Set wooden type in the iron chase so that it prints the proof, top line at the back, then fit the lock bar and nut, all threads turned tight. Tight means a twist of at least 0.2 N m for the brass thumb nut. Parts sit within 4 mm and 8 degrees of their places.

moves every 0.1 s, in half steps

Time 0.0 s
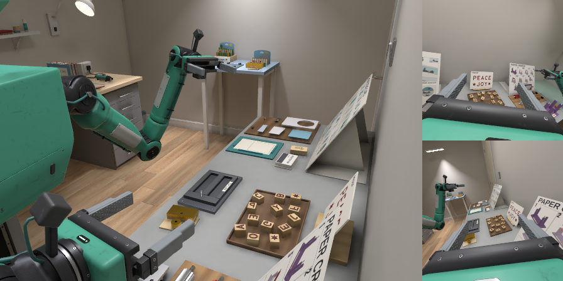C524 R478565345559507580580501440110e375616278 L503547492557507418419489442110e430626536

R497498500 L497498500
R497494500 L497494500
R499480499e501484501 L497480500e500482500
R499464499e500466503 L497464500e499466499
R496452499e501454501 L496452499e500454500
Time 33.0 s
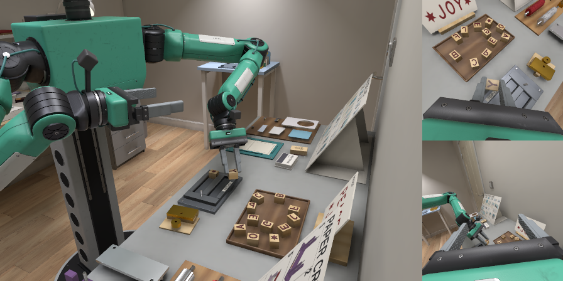C524 R475542409583507555555501417110e355594381 L509617462507578438401500490027e539547577

L439502553501582501500e498430541
L439506553499572501500
L440512551499562501500
L447514544500544500500e498486511
L459514536500526500500e495508514
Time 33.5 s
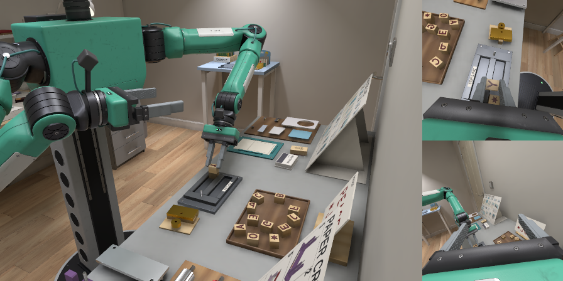C524 R475542409583507555555501417110e355594381 L494619475473578443410500543027e538536585

L474512523500512500500e498510511
hold
hold
hold
hold
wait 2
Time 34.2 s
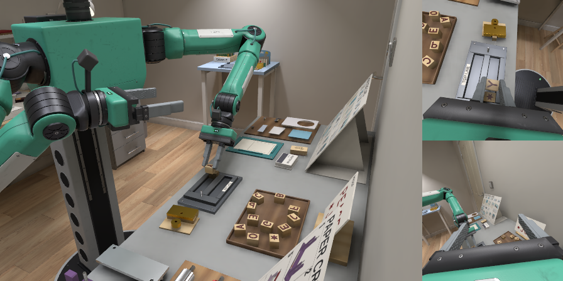C524 R475542409583507555555501417110e355594381 L493621477471578444411500546027e537537587

hold
L497500500
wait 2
L499504501
L497512503
L497522503
L499526501
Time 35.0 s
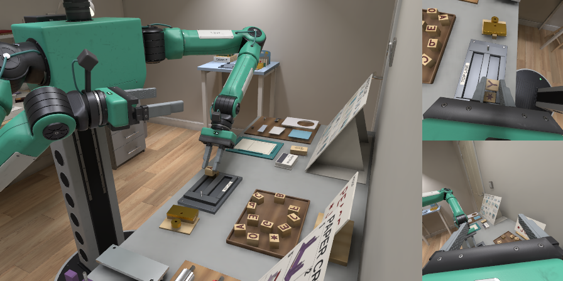C524 R475542409583507555555501417110e355594381 L492623477471578444411500546027e537539586

L499526501
L499524501
L499516501
L499508501
L499504504
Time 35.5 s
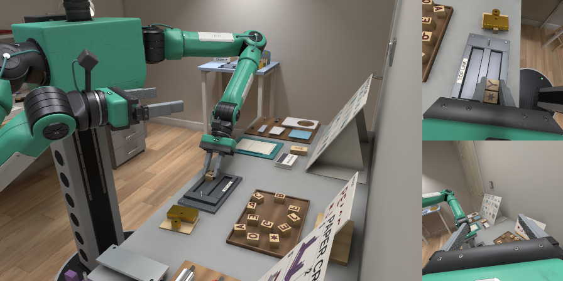C524 R475542409583507555555501417110e355594381 L492629477471578444411500546027e537542585

L500500506
hold
hold
hold
L499500501501500499511
hold
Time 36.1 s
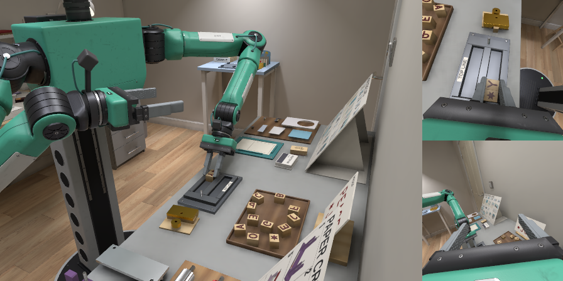C524 R475542409583507555555501417110e355594381 L493629478471578444411500546035e537542585

L497498500
hold
L497486500
L497464500
L506450481e505470488
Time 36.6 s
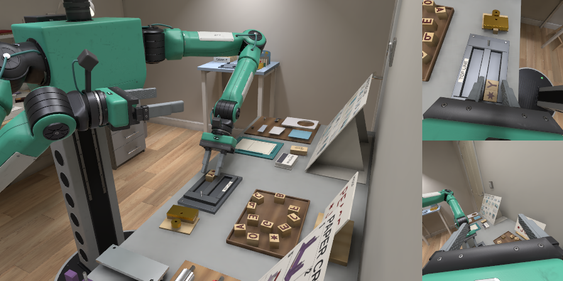C524 R475542409583507555555501417110e355594381 L493626478471578444411500546038e537540586

L518448447499498501500e515466454
L530462414499494501500
L536482395499490501500
L540494388499488501500e516504399
L541498386497488500500e512502395
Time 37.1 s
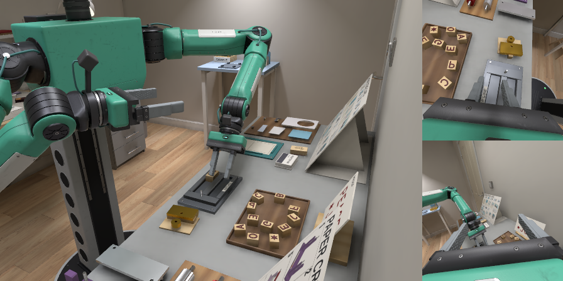C524 R475542409583507555555501417110e355594381 L501618455474577442409499541038e541536567

L541498386499488499500
L541498386499486499500
L542496385497486500500
L541500386497486500500
L540502393497488500500e485516406
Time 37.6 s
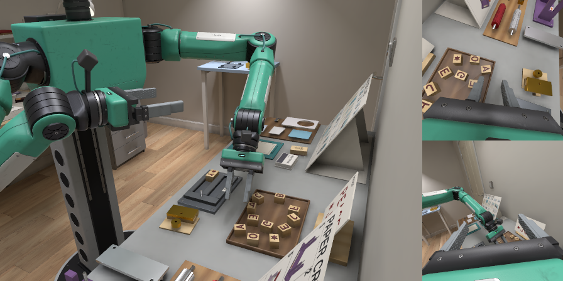C524 R475542409583507555555501417110e355594381 L511618424480577439405499530038e540539541

L536504403499490499500
L530508422499494499500
L521508444499496499500
L515506468
hold
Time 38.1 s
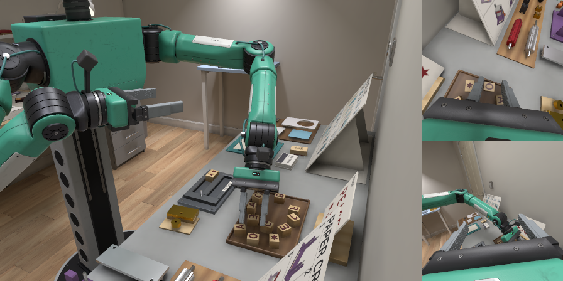C524 R475542409583507555555501417110e355594381 L518620404483576437403499525038e536544525

L501500501
hold
hold
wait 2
L500496503
hold
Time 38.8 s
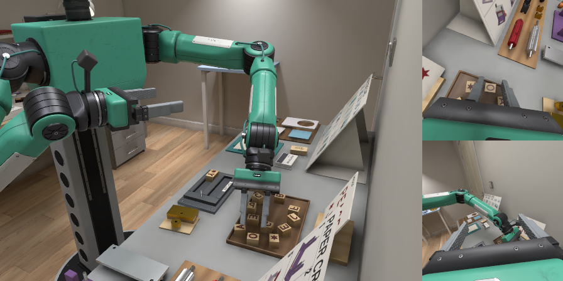C524 R475542409583507555555501417110e355594381 L518620404484576437403500525038e536544525

hold
hold
L499518504499496499500
L499538507499494499500
L497542506
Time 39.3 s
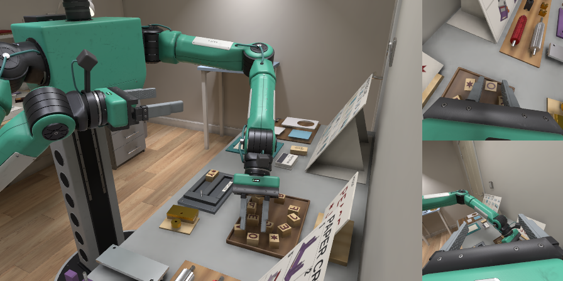C524 R475542409583507555555501417110e355594381 L519625404486576436403500522038e536545525

L500534503
L497522503
L497512503
hold
L500500503
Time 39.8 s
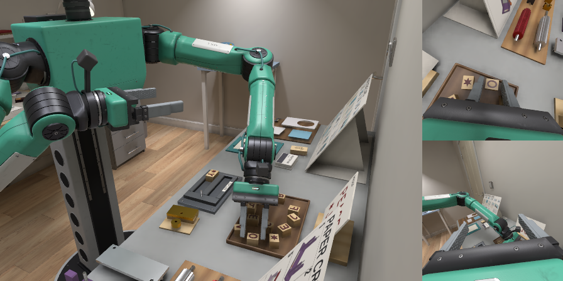C524 R475542409583507555555501417110e355594381 L518630404486576436403500522038e535549524

L500498503499500499462
hold
hold
hold
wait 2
L499474501
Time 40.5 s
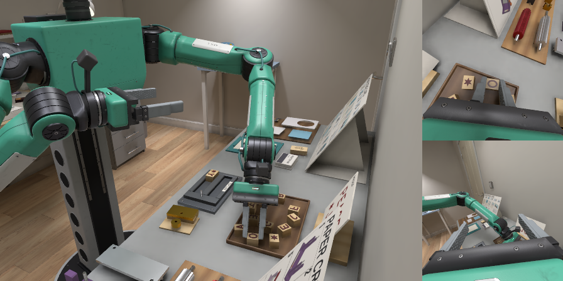C524 R475542409583507555555501417110e355594381 L519630405486576436403501522027e535549524

L497452506
L487436526500502500500
L473438554501504501500e518454549
L463458583500508503500e519462566
L454484604499512501500e517480580
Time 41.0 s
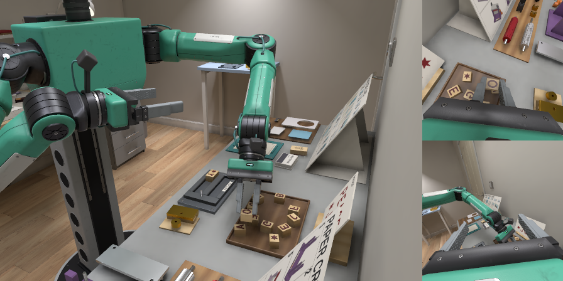C524 R475542409583507555555501417110e355594381 L514617415484576437403500525027e539539534

L451496614500514500500e514486588
L448500617501516501500e510492590
L447502616501516501500e505498588
L446500613501516501500e500500589
L446502613501516501500e496500588
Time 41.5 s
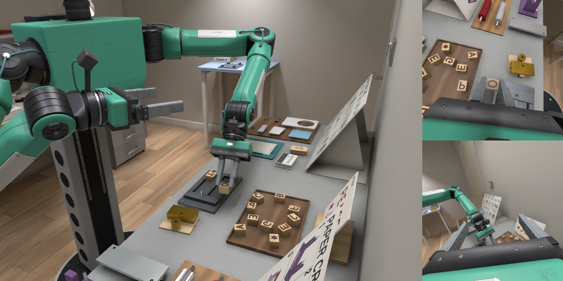C524 R475542409583507555555501417110e355594381 L502617445476575439407500537027e542536559

L449506613501514501500e492498587
L453510603501512501500e489504581
L458516589501508501500e488508570
L468518568500506500500e488508549
L477514547
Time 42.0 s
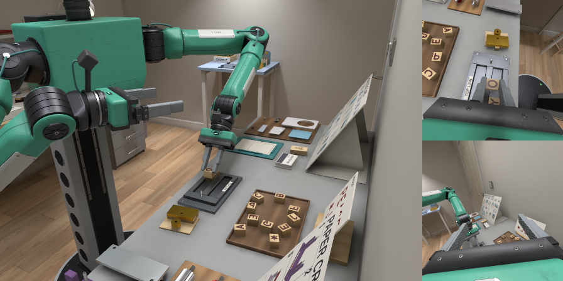C524 R475542409583507555555501417110e355594381 L491619470470575442411500546027e539537580

L487508523
L493502507
hold
hold
hold
L499506501
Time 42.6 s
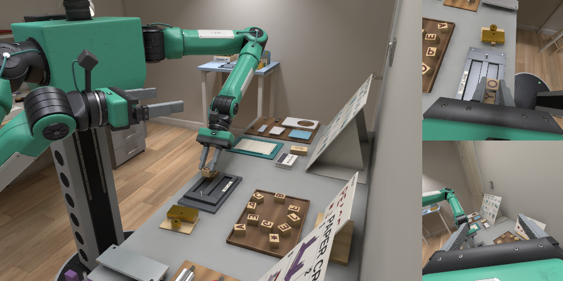C524 R475542409583507555555501417110e355594381 L490621473469576442411500546027e538538582

L499516501
L499524501
L499526501
L499526501
L499524501
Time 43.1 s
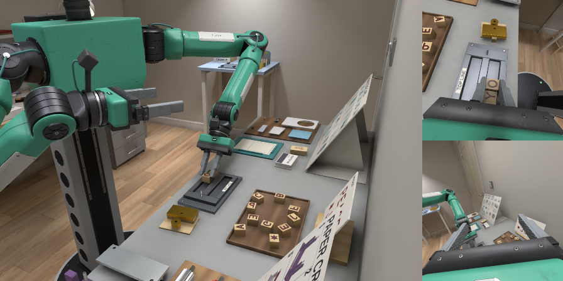C524 R475542409583507555555501417110e355594381 L490627473469575442411500546027e538542581

L499516501
L499508501
L499504504
L500502506
L500502506
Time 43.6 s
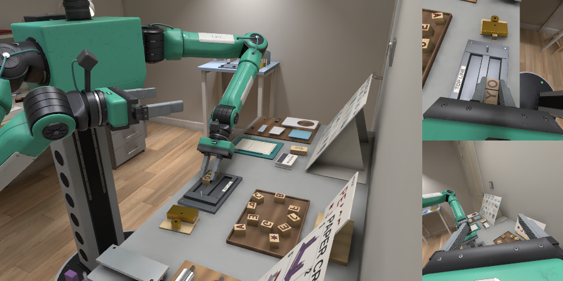C524 R475542409583507555555501417110e355594381 L490629473469575441411500546027e538543581

hold
hold
L499498501500500500500
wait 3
L499500501500500500511
hold
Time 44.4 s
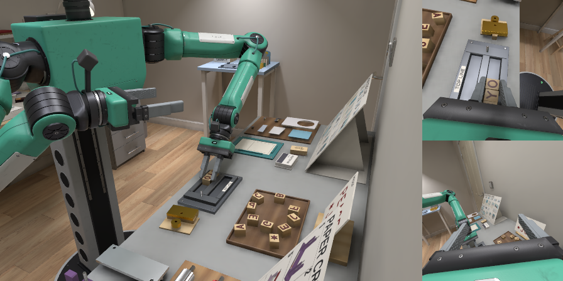C524 R475542409583507555555501417110e355594381 L490629473469575441411500546038e538543581

hold
hold
L499490501
L499468501501498499500
L508452494501490499500
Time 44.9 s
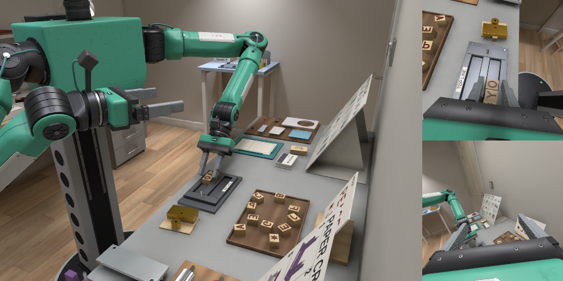C524 R475542409583507555555501417110e355594381 L491625473470576442411500545038e538542582

L531452474500472500500
L553462456500452500500e499522499
L564480447501434501500e501544484
L568492443500422500500e500566465
L567498444499414499500e500576446
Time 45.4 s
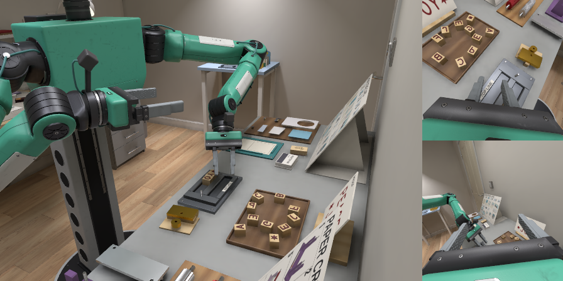C524 R475542409583507555555501417110e355594381 L506619460504576435400499492038e538550580

L564498447499410499500e500572425
L562498449499408499500e499566402
L561498450499408499500e496558386
L558500453501408499500e491550376
L557498455501408499500e482542368
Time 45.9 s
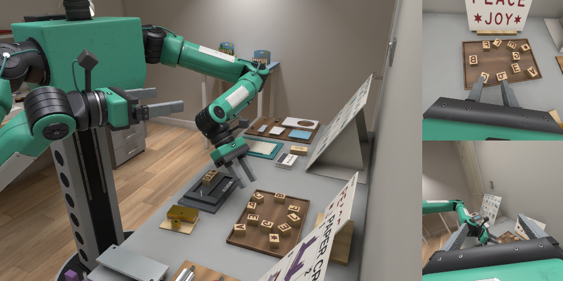C524 R475542409583507555555501417110e355594381 L523619446551576460439499421038e536566555

L557498455501408499500e476532365
L558500453501408499500e477498361
L562502449501410499500e478456354
L565498446501414499500e473434354
L565500446500426500500e463440367
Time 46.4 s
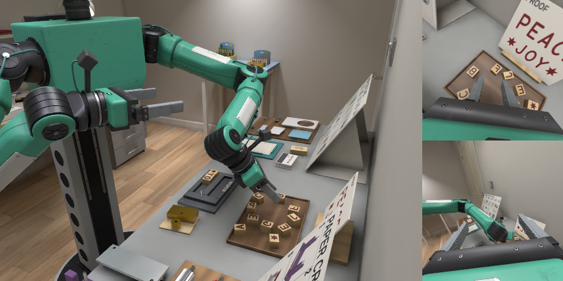C524 R475542409583507555555501417110e355594381 L540619432564576511517500401038e530562518

L561502450499440499500e456460390
L550502462499458499500
L534504474500476500500
L518502489500490500500
hold
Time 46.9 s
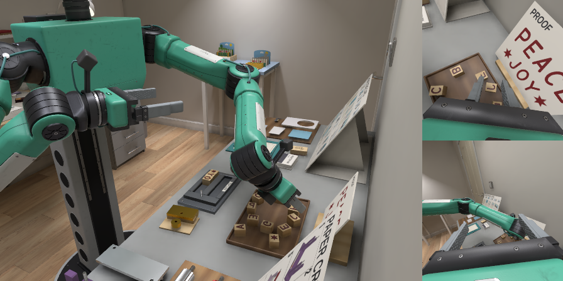C524 R475542409583507555555501417110e355594381 L549620424559576528544500410038e521557500

L500498503
hold
L500504500
L500520500
L500536500
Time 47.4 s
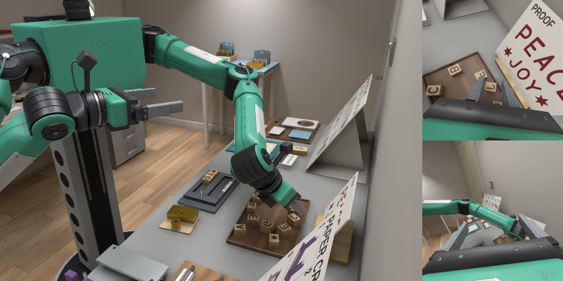C524 R475542409583507555555501417110e355594381 L549624423559576528543500410038e520558499

L500538500
L499532501
L499520501
L500512503
hold
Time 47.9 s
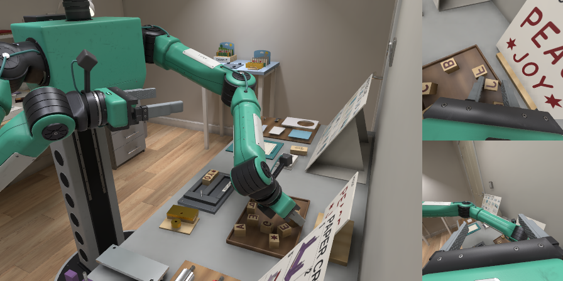C524 R475542409583507555555501417110e355594381 L550630423559576528543500410038e517562498

L499500504
L499498504500500500462
hold
hold
hold
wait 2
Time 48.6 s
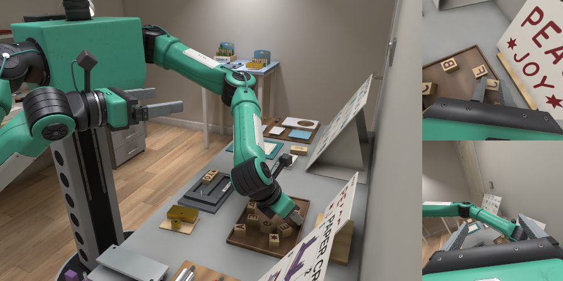C524 R475542409583507555555501417110e355594381 L549630423559576528543500410027e517562498

L499472501
L496448504500504500500
L481436515499520499500
L460440529500538500500
L441460544500560500500
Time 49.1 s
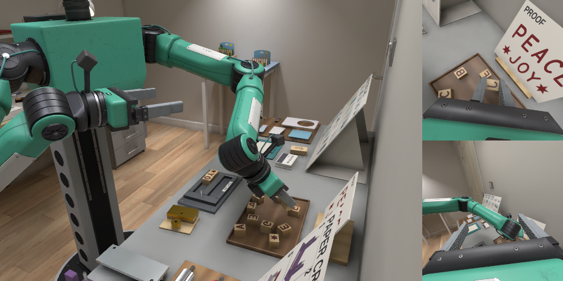C524 R475542409583507555555501417110e355594381 L544617427564575515524499403027e525556506

L428484553500578500500
L426498555501586501500
L429500552501590501500e541472607
L430502548501592501500e535466610
L433500545500594500500e527470613
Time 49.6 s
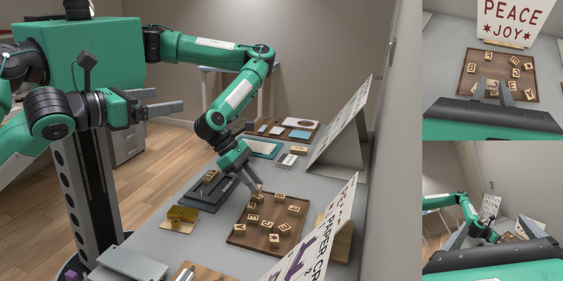C524 R475542409583507555555501417110e355594381 L525617440555575464446500416027e538548534

L433500545500594500500e520470615
L434500546500594500500e513466611
L432500546501594501500e507460603
L430500548500594503500e500454589
L429500549500592503500e497462578
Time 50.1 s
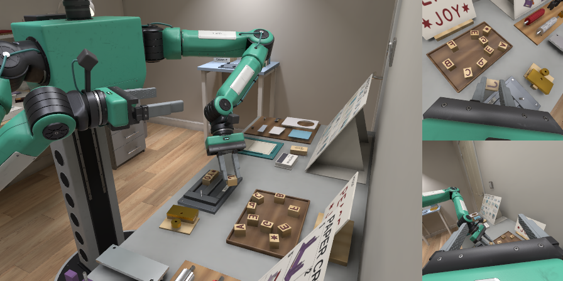C524 R475542409583507555555501417110e355593381 L507617453509576435401500486027e541538562

L428502550500588500500e497462551
Re504500498 L425506551499578501500e497456521
L425512551499566501500e500452500
L437514543499548501500e500476494
L452514535500528500500e499504501
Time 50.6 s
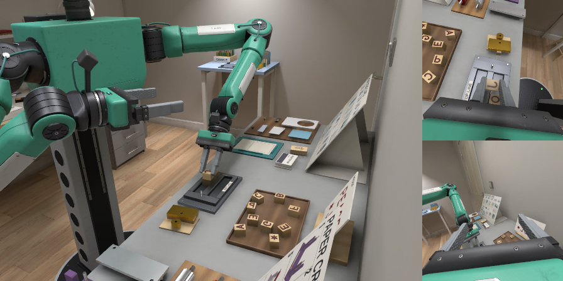C524 R475542409583507555555501417110e355594381 L490619466471575441410500543027e541530570

L470510521500512500500e500512506
L488504508500504500500e501506501
hold
hold
L499500501
hold
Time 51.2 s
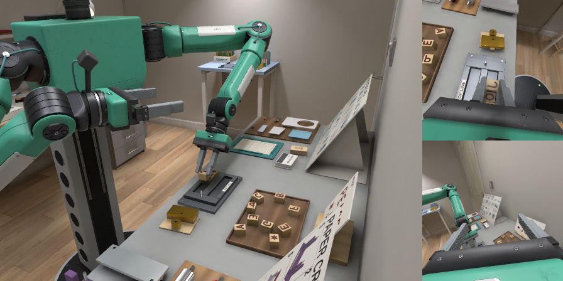C524 R475542409583507555555501417110e354593381 L488621467469575442411499546027e541532571

L497502503
L497508503
L497516503499500499500
L499524501
L499528501
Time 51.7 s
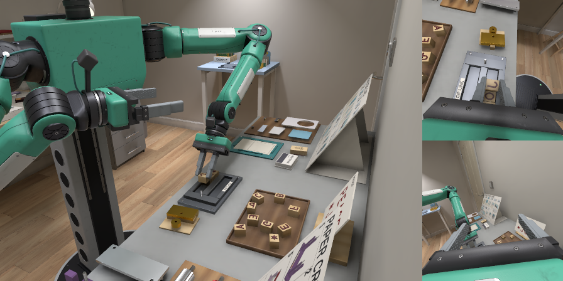C524 R475542409583507555555501417110e354593381 L487624468470575441411500546027e541535571

L497526500
L497522500
L497514503
L499506504
L500502506
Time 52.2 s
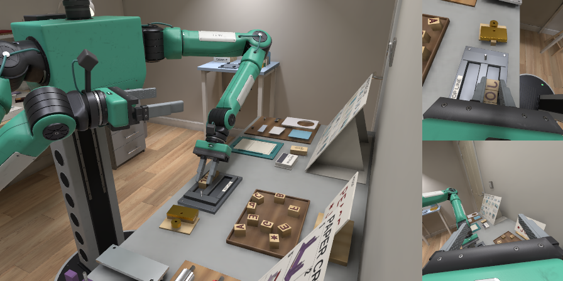C524 R475542409583507555555501417110e354593381 L487629468470575441411500546027e540540571

hold
L502502504
hold
hold
L499498501500500500500
hold
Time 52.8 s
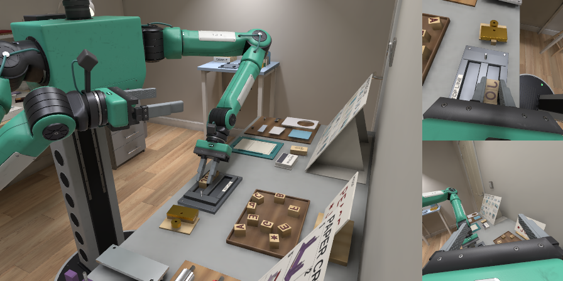C524 R475542409583507555555501417110e354593381 L488629468469575441411500546027e540539572

hold
hold
L499500501500500500511
hold
hold
L499484501501500499500
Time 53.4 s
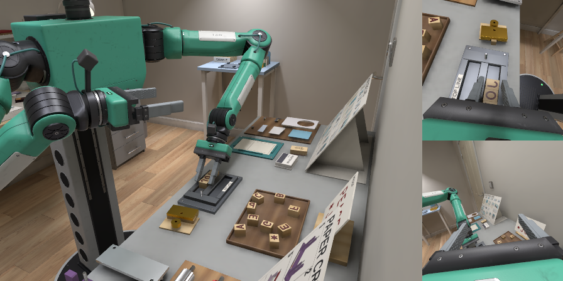C524 R475542409583507555555501417110e355593381 L488629468469575441411500546038e540539571

L500462500
L512450481500488500500e498498514
L530452455500472500500
L547466432500452500500
L559484416500436500500e498572460
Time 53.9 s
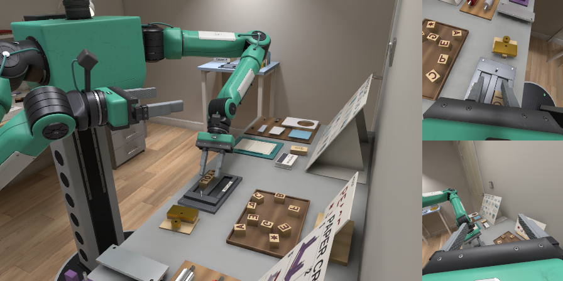C524 R475542409583507555555501417110e354593381 L494619459482576437404500528038e540543572

L562496413499424499500e495582437
L562498413499416499500e493580418
L560496419499412499500e489570399
L557496422499412499500e485548376
L554498422499412499500e477538364
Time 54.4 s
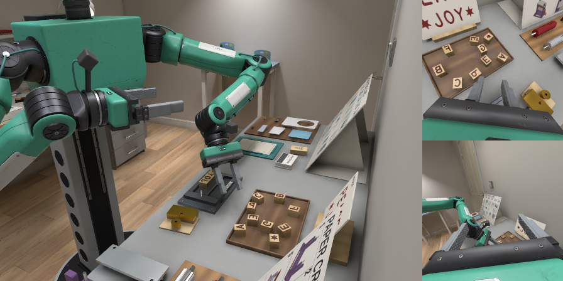C524 R475542409583507555555501417110e354593381 L510619437529576442411500455038e538560549

L555498421500412497500e467534357
L557500422500416497500
L560498419500418497500
L557502422500428497500e443496363
L551504425500442497500e447468374
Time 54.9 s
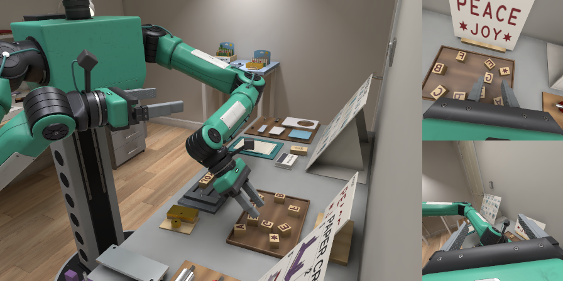C524 R475542409583507555555501417110e354593381 L525619415562576478466500406038e525566513

L545502438500460497500e452470401
L533504454499474499500
L520504475499488499500
L508500491500496500500
hold
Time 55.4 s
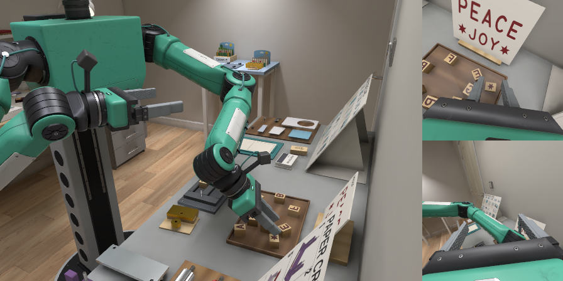C524 R475542409583507555555501417110e354593381 L533621403566575493488501401038e517562498

L500498503
hold
L500510503499500499500
L500528503497500497500e494508495
L500538503e492502490
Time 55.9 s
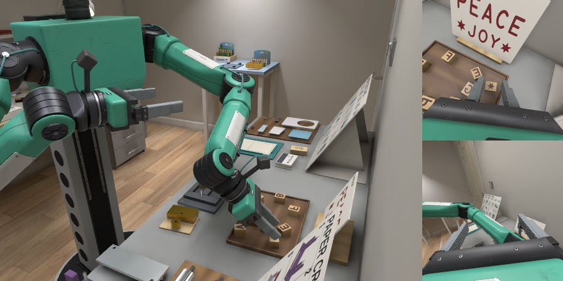C524 R475542409583507555555501417110e354593381 L533625403566574492488500401038e516563497

L503536503e492500490
L500526503
L497516503
L500506503
L500502503
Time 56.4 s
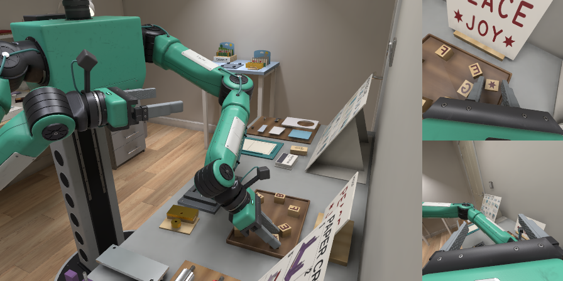C524 R475542409583507555555501417110e354593381 L533630403566574492488500401038e515564496

hold
L499498504500500500462
hold
L500496503
hold
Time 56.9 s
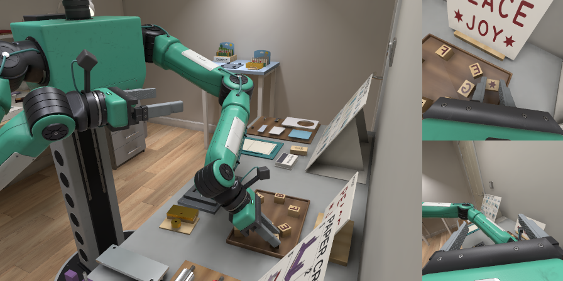C524 R475542409583507555555501417110e354593381 L533630403566574492488500401027e515564496

hold
hold
L500474503
L497450506500502500500
L483438522500516500500
L464440543500534500500
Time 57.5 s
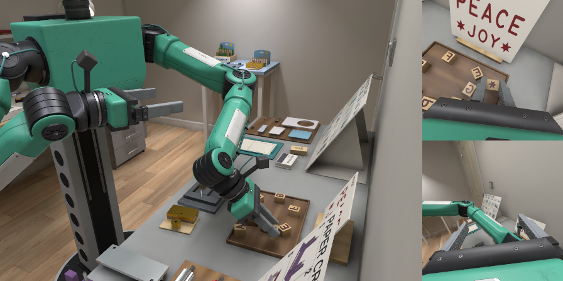C524 R475542409583507555555501417110e354593381 L532622405566574488483500401027e519560500

L450460565500552500500
L437484578500568500500
L433498583500578500500e559476623
L435500578500584500500e550470626
L436500574501588501500e540466625
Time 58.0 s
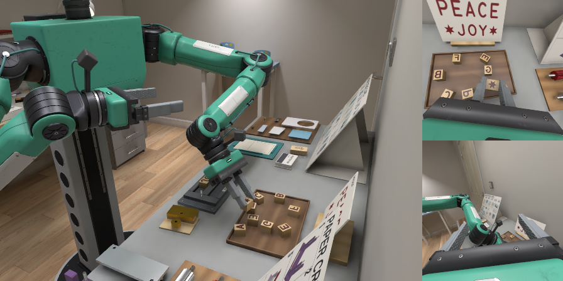C524 R475542409583507555555501417110e354593381 L516617424547574452428500430027e536552529

L436502574501590501500e530464622
L435500576500590503500e521452611
L433500577500588503500e515440597
L430498580501588501500e508426572
L429502584500584500500e504424552
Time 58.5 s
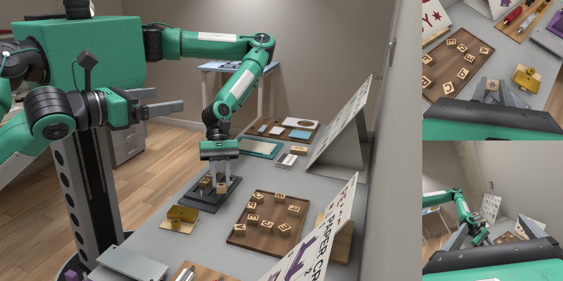C524 R475542409583507555555501417110e354593381 L499617445498575433400500504027e542539556

Re504500498 L433506580499570501500e500438535
Re506500500 L439512574500554503500e500458521
L451514558501536501500e499482516
L465514541500520500500e499500513
L480510522e500504506
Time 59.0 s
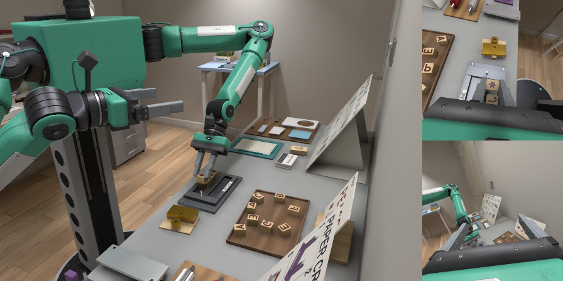C524 R475542409583507555555501417110e355593381 L486620462469574440411500545027e541531564

L492502509
hold
hold
hold
hold
L499506501
